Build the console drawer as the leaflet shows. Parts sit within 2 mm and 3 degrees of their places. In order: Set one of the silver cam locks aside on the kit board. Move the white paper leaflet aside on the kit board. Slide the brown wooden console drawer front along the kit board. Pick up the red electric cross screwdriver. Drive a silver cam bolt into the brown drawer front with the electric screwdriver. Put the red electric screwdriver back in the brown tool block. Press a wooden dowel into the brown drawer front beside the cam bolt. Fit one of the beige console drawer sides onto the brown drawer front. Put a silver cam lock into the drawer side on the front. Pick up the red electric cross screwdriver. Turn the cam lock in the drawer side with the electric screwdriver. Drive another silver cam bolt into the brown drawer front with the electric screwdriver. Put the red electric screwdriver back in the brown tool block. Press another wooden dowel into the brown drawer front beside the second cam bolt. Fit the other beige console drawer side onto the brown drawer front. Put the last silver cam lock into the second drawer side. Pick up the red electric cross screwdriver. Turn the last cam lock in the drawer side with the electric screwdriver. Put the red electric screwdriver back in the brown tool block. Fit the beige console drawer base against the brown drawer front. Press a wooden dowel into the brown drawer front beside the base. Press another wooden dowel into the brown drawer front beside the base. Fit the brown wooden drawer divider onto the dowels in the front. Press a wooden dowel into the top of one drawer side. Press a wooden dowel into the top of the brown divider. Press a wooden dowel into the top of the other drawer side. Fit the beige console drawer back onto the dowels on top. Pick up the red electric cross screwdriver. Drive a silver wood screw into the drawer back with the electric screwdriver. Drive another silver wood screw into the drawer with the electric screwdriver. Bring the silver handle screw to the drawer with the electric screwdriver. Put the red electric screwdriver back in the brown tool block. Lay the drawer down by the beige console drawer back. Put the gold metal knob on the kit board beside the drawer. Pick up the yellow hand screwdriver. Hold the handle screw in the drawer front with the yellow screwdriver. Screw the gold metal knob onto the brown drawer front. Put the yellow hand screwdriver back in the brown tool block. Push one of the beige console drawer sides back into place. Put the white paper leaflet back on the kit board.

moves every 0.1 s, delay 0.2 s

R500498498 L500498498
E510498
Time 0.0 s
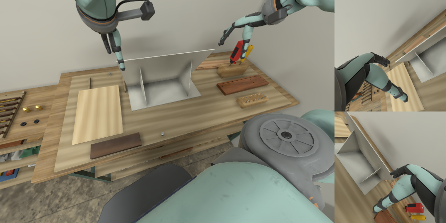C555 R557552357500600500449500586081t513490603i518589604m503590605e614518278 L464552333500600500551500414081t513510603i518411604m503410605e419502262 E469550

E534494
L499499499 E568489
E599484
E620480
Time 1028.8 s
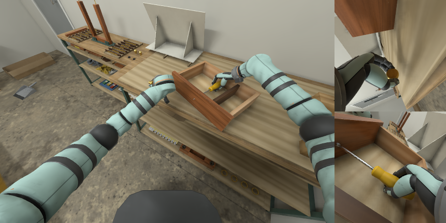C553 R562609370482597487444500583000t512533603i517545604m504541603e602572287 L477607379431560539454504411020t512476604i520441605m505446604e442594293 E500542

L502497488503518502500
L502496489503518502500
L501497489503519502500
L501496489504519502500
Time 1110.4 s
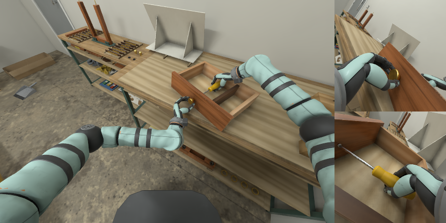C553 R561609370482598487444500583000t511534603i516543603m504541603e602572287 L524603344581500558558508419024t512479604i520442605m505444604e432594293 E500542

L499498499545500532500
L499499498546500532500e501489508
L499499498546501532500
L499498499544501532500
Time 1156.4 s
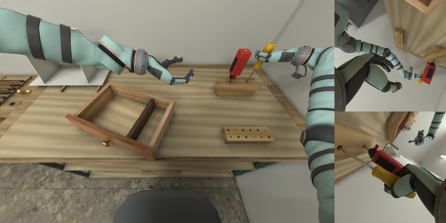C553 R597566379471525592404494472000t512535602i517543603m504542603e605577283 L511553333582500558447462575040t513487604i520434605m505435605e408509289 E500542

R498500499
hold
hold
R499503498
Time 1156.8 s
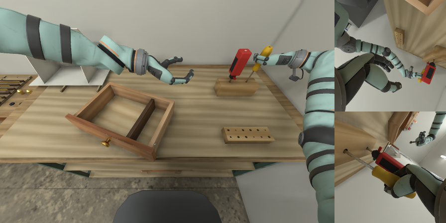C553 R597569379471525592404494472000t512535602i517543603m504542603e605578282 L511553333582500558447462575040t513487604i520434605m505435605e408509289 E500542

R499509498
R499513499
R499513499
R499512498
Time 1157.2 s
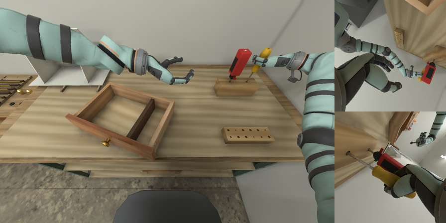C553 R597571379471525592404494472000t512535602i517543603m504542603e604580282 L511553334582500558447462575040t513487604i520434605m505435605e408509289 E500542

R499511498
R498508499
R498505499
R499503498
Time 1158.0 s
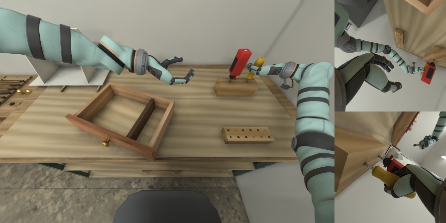C553 R597580379471525592404494472000t512535602i517543603m504542603e603583281 L511553333582500558447462575040t513487604i520434605m505435605e408509289 E500542

Rt500503499i500498499
Rt500499500i500501500m500501500
Rt500499500i500501500m500502500
Rt500498500i500502500m500503500
R499498498t500498500i500502500m500503500
Rt500494501i500507501m500508501
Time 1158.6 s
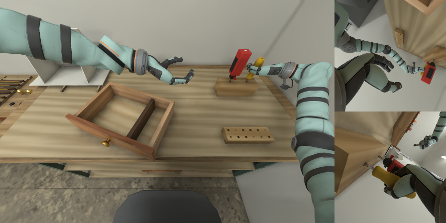C553 R597580379471525592404494472000t511533603i517545604m504543603e603583282 L511553334582500558447462575040t513487604i520434605m505435605e408509289 E500542

Rt501487501i500513501m500515501
Rt501481502i500518502m500519502
Rt501479501i500520501m500520501
Rt501486500m500514501
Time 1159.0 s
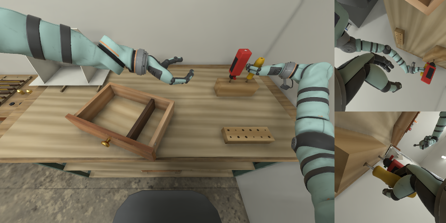C553 R597580379471525592404494472023t512522604i518557605m504557604e603583281 L511553334582500558447462575040t513487604i520434605m505435605e408509289 E500542

Rt501492500
hold
Rt500498500
Rm500501500
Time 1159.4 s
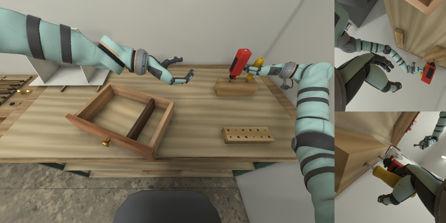C553 R597580379471525592404494472050t513508604i518571605m504571605e603583281 L511553334582500558447462575040t513487604i520434605m505435605e408509289 E500542

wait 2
R500498494
R502498489
R504497482
R506495476
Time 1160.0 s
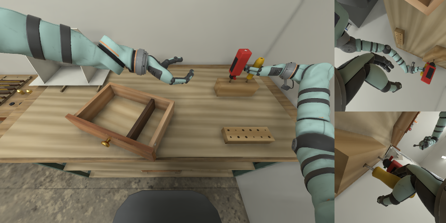C553 R597580377471525592404494472052t513507604i518571605m504571605e604585279 L511553333582500558447462575040t513487604i520434605m505435605e408509289 E500542

R507493472
R508490469
R509485467
R509482467
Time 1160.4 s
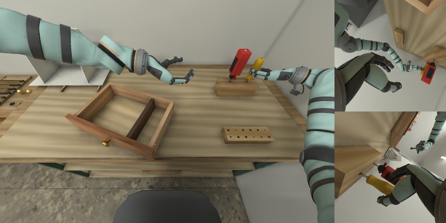C553 R600579367472525593404494472052t513507604i518571605m504572605e608589272 L511553334582500558447462575040t513487604i520434605m505435605e408509289 E500542

R508480471
R506481477
R502488487
R500495496
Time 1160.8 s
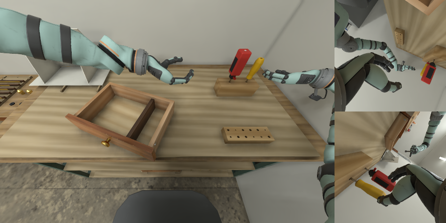C553 R605571353472525593404494472052t513507604i518571605m504572605e615590260 L511553334582500558447462575040t513487604i520434605m505435605e408509289 E500542

hold
hold
hold
B500506498
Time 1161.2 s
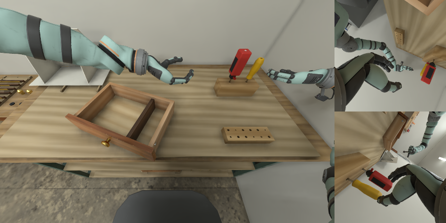C553 R605570352471525592404494472052t513507604i518571605m504572605e616589259 L511553334582500558447462575040t513487604i520434605m505435605e408509289 E500542

B501516495
B501526492
B501536490
B502546487
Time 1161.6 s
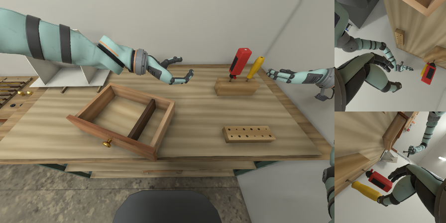C553 R604570352471525592404494472052t513507604i518571605m504572605e615589260 L510553334582500558447461575040t513487604i520434605m505435605e407509289 E500542

B502554485
B502559483
B503563482
B504565481
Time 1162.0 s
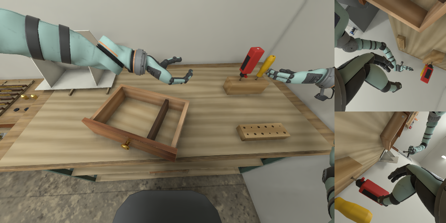C553 R605570352471525592404494472052t513507604i518571605m504572605e615590260 L510553334582500558447462575040t513487604i520434605m505435605e407509289 E500542

B503566481
B503564481
B503561482
B502555484
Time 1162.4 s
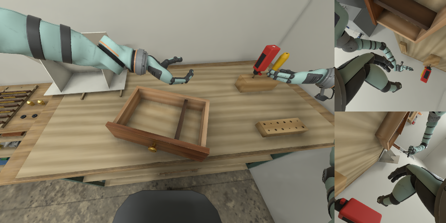C553 R605570352471525592404494472052t513507604i518571605m504572605e619589260 L511553334582500558447462575040t513487604i520434605m505435605e411509288 E500542

B502548487
B502539489
B501529491
B500519494
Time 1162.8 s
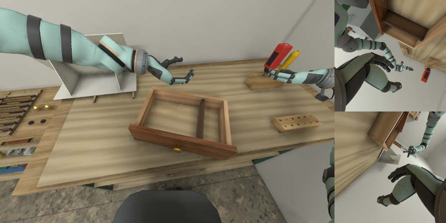C553 R605569352471525593404495472052t513507604i518571605m504572605e619589260 L511553334582500558447462575040t513487604i520434605m505435605e411509289 E500542

hold
hold
hold
hold
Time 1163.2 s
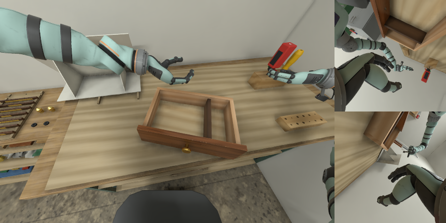C553 R606569352471525593404495472052t513507604i518571605m504572605e617589259 L511553334582500558447462575040t513487604i520434605m505435605e409509289 E500542

hold
hold
hold
hold
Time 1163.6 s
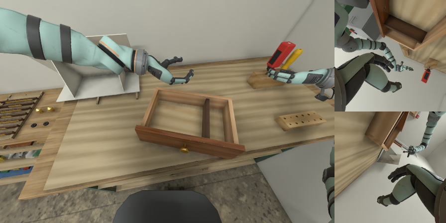C553 R605570352471525592404494472052t513507604i518571605m504572605e616589259 L511553334582500558447462575040t513487604i520434605m505435605e408509289 E500542

hold
hold
hold
Lt500502501i500497501m500499500
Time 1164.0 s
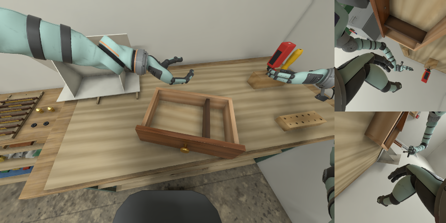C553 R605570352471525592404494472052t513507604i518571605m504572605e616589259 L511553334582500558447462575040t513487604i520434605m505435605e408509289 E500542

Lt500509501i499490501m500493501
Lt500517500i498482500m499485501
Lt500520499i498482499m499480500
Lt500516498i498487498m498482499
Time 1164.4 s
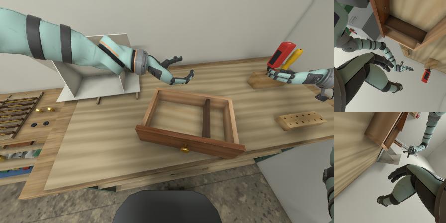C553 R605570352471525592404494472052t513507604i518571605m504572605e616589259 L511553334582500558447462575050t512492605i520428606m505431606e408509289 E500542

Lm499489499
hold
Li500499500
L500499499500499500500t500498501i500502501m500502500
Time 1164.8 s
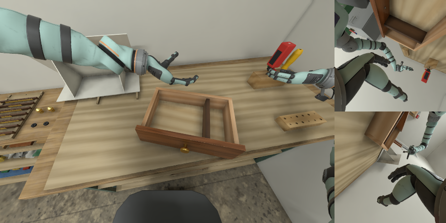C553 R605570352471525592404494472052t513507604i518571605m504572605e616589259 L511553334582500558447462575081t512510603i518411604m504411606e408509289 E500542

L504501503496495500500t500493501i500508501m500508500
L508503508491490500500t500489501i500512501m500512500
L511504511489486501500t500488501i500512500m500511500
L511504511489486501500i500510500m500511500
L509505509489486501500t500494499i500510500m500512500
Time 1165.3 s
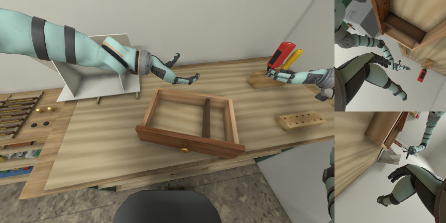C553 R605570352471525592404494472052t513507604i518571605m504572605e616589259 L513554336577504564441467573074t512506604i518419606m504417606e409510290 E500542

L508505508488486501500t500497498i500510500m500512500
L507506506487487501500t500493499i500504500m500505500
L506507505487488502500t500490500i500504500m500505500
L503507504487488502500t501493500i500506499m500503499
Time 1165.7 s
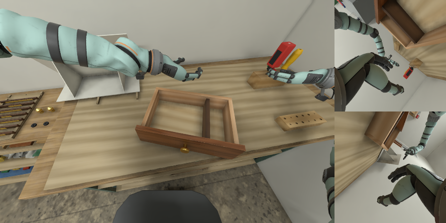C553 R605570352471525592404494472052t513507604i518571605m504572605e616589259 L517557341561518577427477564050t512495605i518432606m504432606e411516294 E500542

L502506503487488501500t500499500i500502500m500502500
L500506501487488502500t500498500m500501500
L499506499486489502500t501489498i500506499m500504499
L497506497485490502500t500499500i500499500m500501500
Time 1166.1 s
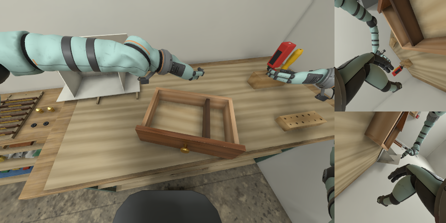C553 R605570352471525592404494472052t513507604i518571605m504572605e616589259 L519562344544539581415489552038t513488605i518437605m504436605e412530300 E500542

L496506496485491503500t499500500m500499500
L494507495485492503500t499503500
L493507493484492503500t500501500
L491506492484492503500
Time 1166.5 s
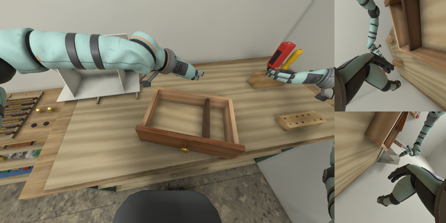C553 R605570352471525592404494472052t513507604i518571605m504572605e616589259 L518565344532556577409495541033t513484604i518438605m504438605e414528300 E500542

L490506491484493504500
L488506490483493504500
L486506490483494504500
L484505489483495504500
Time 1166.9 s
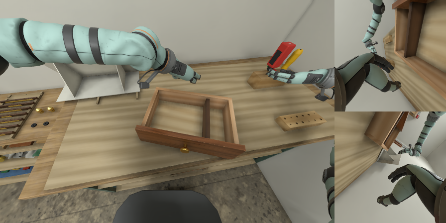C553 R605570352471525592404494472052t513507604i518571605m504572605e616589259 L514570340520574564405499531036t513485604i518436605m504436605e415524299 E500542

L482504488483496504500
L479504487483497504500
L475504487483497505500
L470504488482498505500
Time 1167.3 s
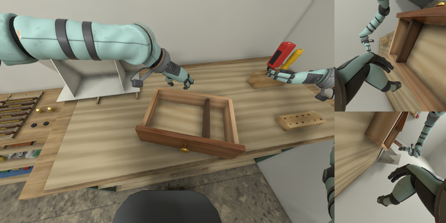C553 R605570352471525592404494472052t513507604i518571605m504572605e616589259 L507573335511589543403500523036t513485604i518436605m504436605e412523298 E500542

L465505489482499504500
L459508490483499504500
L455511491483500504500t500499500i500501500m500501500e479510491
L466522493488501502500t500495500i500504500e485514495
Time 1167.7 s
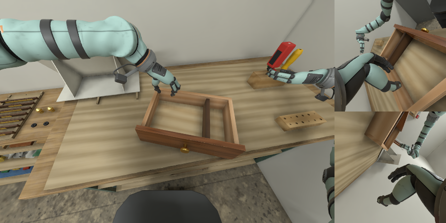C553 R605570352471525592404494472052t513507604i518571605m504572605e616589259 L494576330503598518402500520036t513485604i518436605m504436605e405526296 E500542

L482533496494501501500t500499500i500501500e492518500
L493534499
L498529500
L499524499
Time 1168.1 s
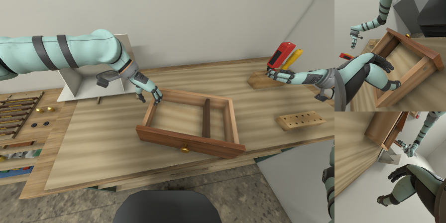C553 R605570352471525592404494472052t513507604i518571605m504572605e616590260 L481586326500600501402500521032t513482604i518439605m504437605e398532293 E500542

L499520498
L499512498
hold
hold
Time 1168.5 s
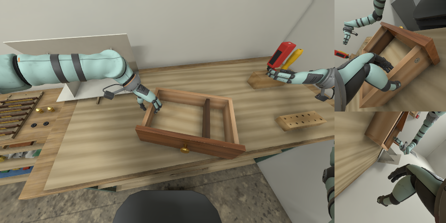C553 R605570352471525592404494472052t513507604i518571605m504572605e616589259 L480598326500600500402500521034t513483604i518437605m504437605e398539295 E500542

hold
Lt500496500i500506500m500505500
hold
Li500506500m500505500
Lt500497500i500506500m500505500
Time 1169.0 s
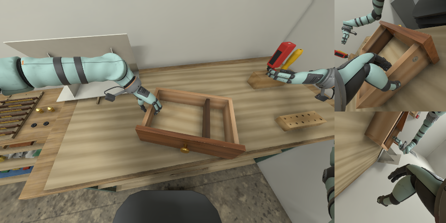C553 R605570352471525592404494472052t513507604i518571605m504572605e616589259 L480599326500600500402500521030t513482604i518440606m504439605e398539295 E500542

Lt500497500i500506500m500505500
Lt500497500i500506500m500505500
L499499499t500496500i500506500m500505500
Lt500496500i500506500m500505500
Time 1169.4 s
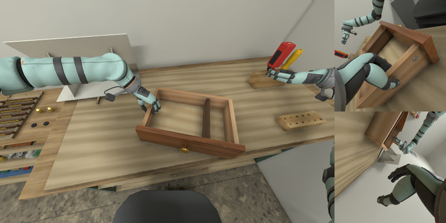C553 R605570352471525592404494472052t513507604i518571605m504572605e616589259 L480599326500600500402500521019t513478604i518447606m504445605e398539295 E500542

Lt500496500i500501499m500505500
Lt500496500m500501500
Lt500496499i500507498m500502499
Lt502481493i499517494m500507496
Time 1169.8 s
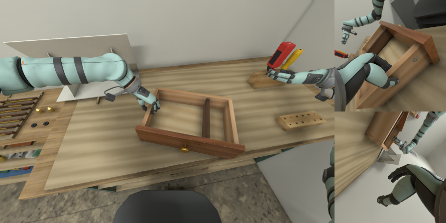C553 R605570352471525592404494472052t513507604i518571605m504572605e616589259 L480599326500600500402500521013t513475604i518450606m504450606e398539295 E500542

Lt504470485i498526489m500513494
Lt505465481i497529485m500514493
Lm501514493
hold
